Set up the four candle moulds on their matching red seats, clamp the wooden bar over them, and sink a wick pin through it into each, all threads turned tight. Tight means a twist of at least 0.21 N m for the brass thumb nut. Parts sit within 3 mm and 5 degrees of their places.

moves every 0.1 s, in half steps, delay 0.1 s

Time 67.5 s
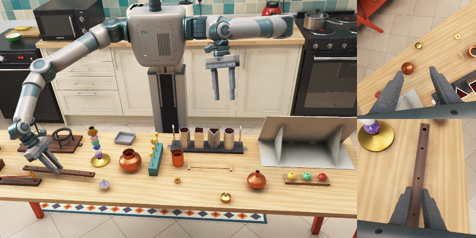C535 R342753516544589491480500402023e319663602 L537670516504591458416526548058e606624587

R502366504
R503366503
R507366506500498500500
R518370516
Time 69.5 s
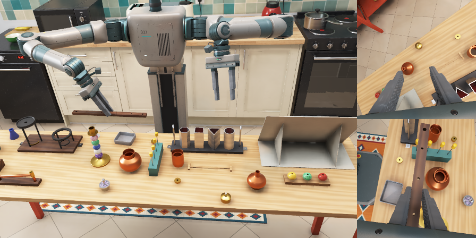C535 R411706558544589492484499401023e311636610 L537670516504591458416526548058e606624587

R632500538502498499500e567486403
R634500533e580484397
R635500525e588486395
R635502521499498498500e602486397
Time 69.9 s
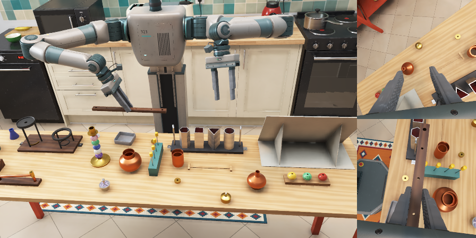C535 R435706564544590493485500401023e325634593 L537670516504591458416526548058e606624587

R636500516
R635500510
R635498506
R635500501499498498500e628492420
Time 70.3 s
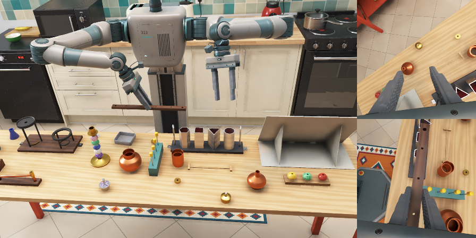C535 R456706565544589494486500401023e340634579 L537670516504591458416526548058e606624587

R635500497e631488430
R633500491
R633500487
R631498483
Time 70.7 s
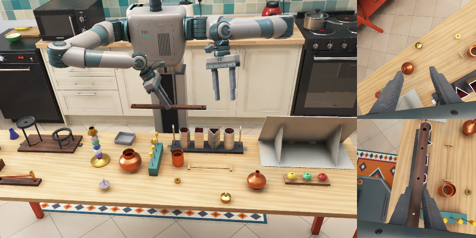C535 R483706564545589494487500401023e369633564 L537670516504591458416526548058e606624587

R632500481499498498500e630498466
R630500477e627500474
R628504471e624500482
R621522470
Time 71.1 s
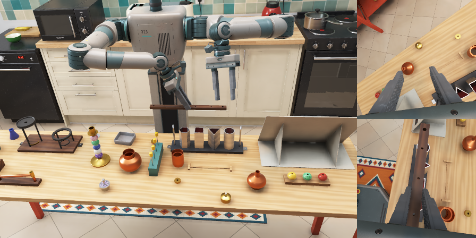C535 R506706560545589495488500401023e392634559 L537670516504591458416526548058e606623587

R608544472
R577576480499498498500
R545596488
R515594495
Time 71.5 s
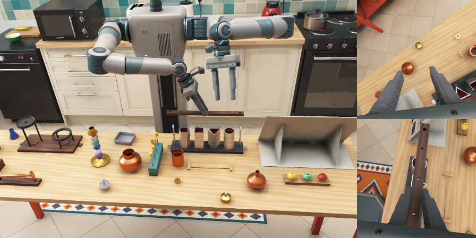C535 R522717556545589495489501401023e408643558 L537670516504591458416526548058e606624587

R501574497
R496544500
hold
hold
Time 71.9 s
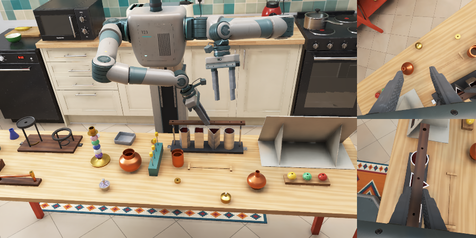C535 R523727555545589495489500401023e409649558 L537670516504591458416526548058e606624587

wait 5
R496500502
hold
hold
hold
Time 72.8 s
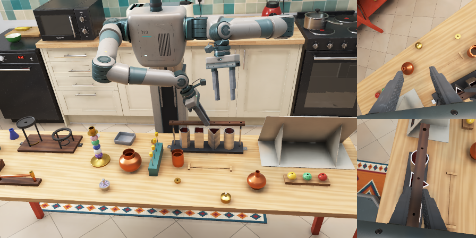C535 R522727555545589495489500401023e409650558 L537670516504591458416526548058e606624587

R497502503
R498506505
R498510505
R498512505
R497512503
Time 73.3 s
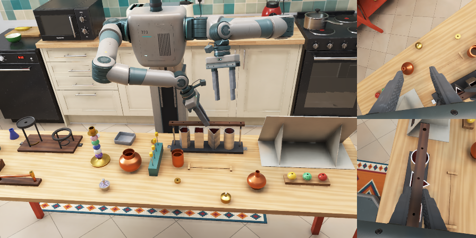C535 R522728555545589495489500401023e409650558 L537670516504591458416526548058e606624587

R497514503
R499514503
R497516503
R496514502
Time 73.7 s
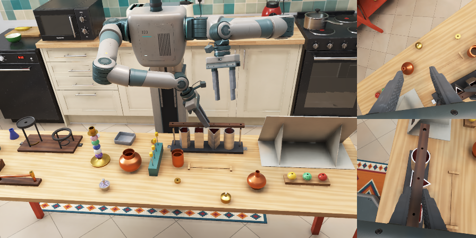C535 R522731556545589495489500401023e409652558 L537670516504591458416526548058e606624587

R496512502
R496512502
R497514503
R497514503e504496500
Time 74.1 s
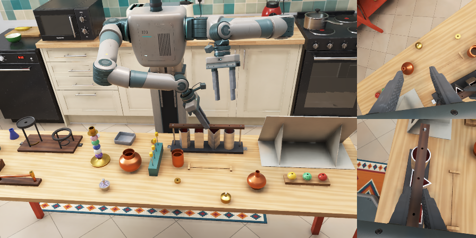C535 R522733556545589495489500401023e409654558 L537670516504591458416526548058e606624587

R496514502
R498514501
R496514502
R499500503
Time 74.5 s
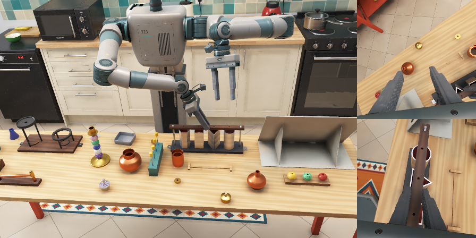C535 R522734556545589495489500401023e409653558 L537670516504591458416526548058e606623587

R496500502
hold
hold
hold
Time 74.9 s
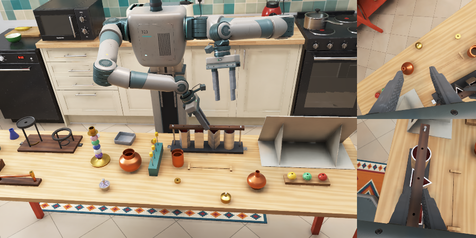C535 R522734556546589495489500401023e409654558 L537671515504591458416526548058e606624587

hold
R496502500
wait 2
R492502502
R494502505
R495504509
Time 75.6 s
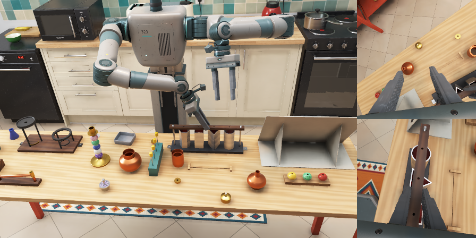C535 R522734555546589495489500401023e409654558 L537670516504591458416526548058e606623587

R498504510
R501504506
R501504502
R498504496
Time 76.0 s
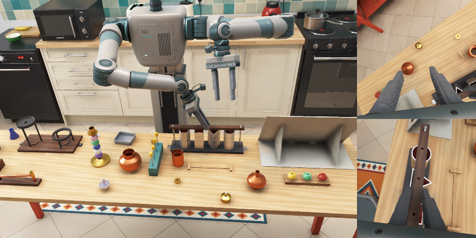C535 R522734556546589495489500401023e409654558 L537670515504591458416526548058e606623587

R497504495
R493506494
R492506502
R493506508498500501500
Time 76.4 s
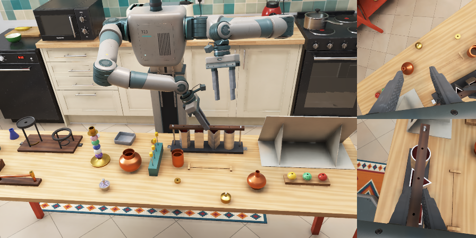C535 R522734555546589495489500401023e409654559 L537670516504591458416526548058e606624587

R496506511
R499506512
R497506508
R497508503
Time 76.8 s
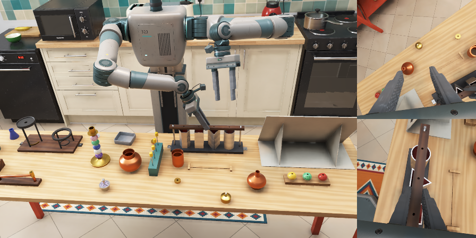C535 R522734556546589494488499401023e409654558 L537670515504591458416526548058e606623587

R496508502
hold
hold
hold
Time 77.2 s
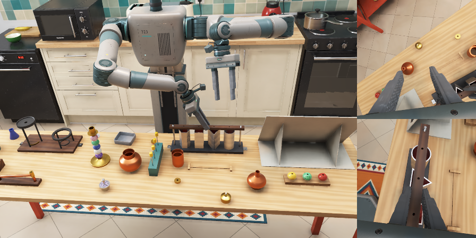C535 R522734556546589494488500401023e409654559 L537670516504591458416526548058e606624587

R496510502
R496514502
R496518502
R496522502
R498502501500500500500
hold
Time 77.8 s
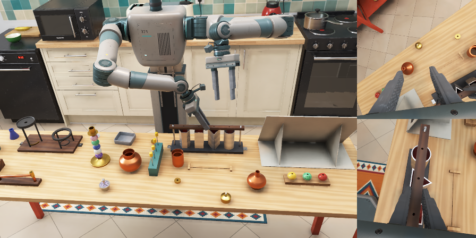C535 R522734556546588494489500401023e409654559 L537670516504591458416526548058e606624587

hold
hold
hold
hold
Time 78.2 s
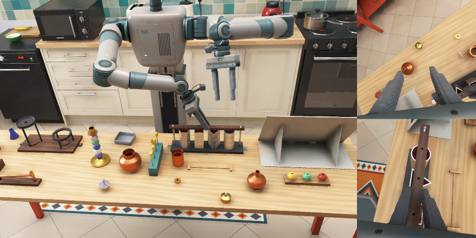C535 R522734555546588495489500401023e409654559 L537670515504591458416526548058e606624587

R496502502
R496502500501500502500
R494502501
R493504503
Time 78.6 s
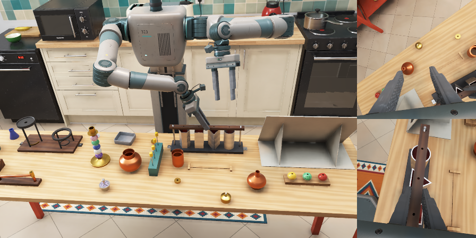C535 R522734555546588495489500401023e409654559 L537670516504591458416526548058e606624587

R494504507
R496504511
R499504512
R502504508
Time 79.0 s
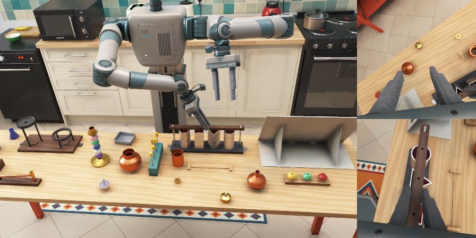C535 R522734556546589494488500401023e409654558 L537670515504591458416526548058e606623587

R500504500
R500504496501500502500
R497506493
R493506494
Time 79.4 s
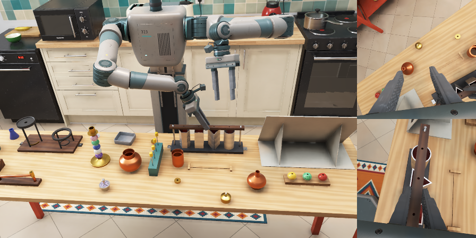C535 R522734555546589495488500401023e409654559 L537670516504591458416526548058e606624587

R492502502
R492500506
R494502511
R497500512
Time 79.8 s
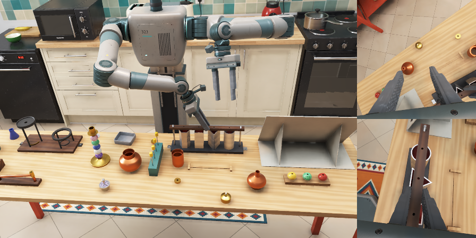C535 R522735556546589494488500401023e409655559 L537670515504591458416526548058e606623587

R497500508
R497502503
R496502502
hold
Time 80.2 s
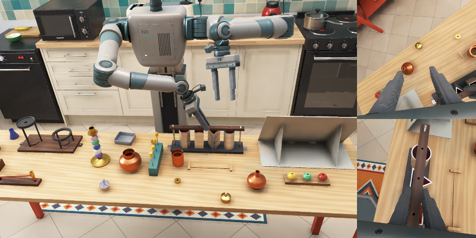C535 R522735556546589494488500401023e409655559 L537670516504591458416526548058e606623587

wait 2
R496502502
R496506502
R496508502
R496510502
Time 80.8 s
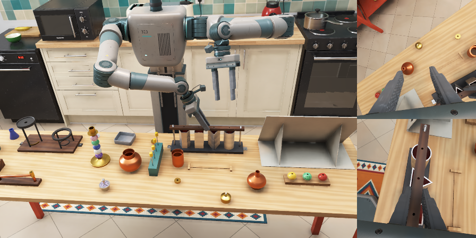C535 R522735556546589495488500401023e409655559 L537670516504591458416526548058e606623587

R496510502
R496510502
R496508502
hold
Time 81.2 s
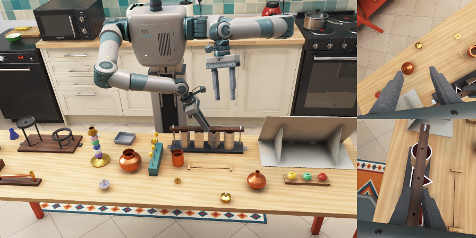C535 R522737556546589495488500401023e409657559 L537670516504591458416526548058e606623587

hold
R499500503500500500500
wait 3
R497504503500500500510 L479516497503498501492
L457534489505496502500
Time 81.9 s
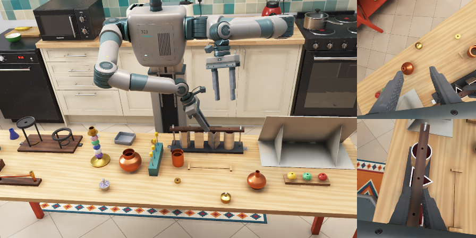C535 R522737556546589495488500401023e409657559 L537670516504591458416526548058e606624587

R496504502 L431558479510494502500
R496498502498500501500 L415574473512492503500
R496478502 L405586471514490502500
R493454503501502502500 L402592470515490504500e414520419
